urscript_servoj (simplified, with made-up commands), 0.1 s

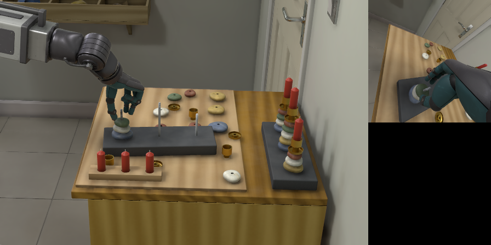R joints 15 82 27 32 -66 -68, 598 -42 914, -3 -2 -100, 72 69 -4, 36, tips 16 18 122, 24 69 123, 6 70 123, -7 28 65, -17 31 57. Torso joints 692. Base. Camera 572 -1483 1667, 12 87 -48, 99 -12 3
servoj([0.2532, 1.4248, 0.027, 0.5658, -1.1447, -1.1805])
rq_move(156)
set_thumb([0.016, 0.018, 0.122])
set_index([0.024, 0.069, 0.123])
set_middle([0.006, 0.070, 0.123])
set_ring([-0.007, 0.028, 0.065])
set_little([-0.017, 0.031, 0.057])
set_torso([0.692])
set_base([0.000, 0.000, 0.0000])

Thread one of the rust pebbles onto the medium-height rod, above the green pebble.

servoj([0.2084, 1.4785, 0.037, 0.5509, -1.1839, -1.1428])
rq_move(118)
set_thumb([0.016, 0.012, 0.122])
set_index([0.024, 0.079, 0.123])
set_middle([0.006, 0.079, 0.123])
set_ring([-0.008, 0.029, 0.071])
set_little([-0.017, 0.030, 0.063])
set_base([0.000, 0.000, -0.0001])
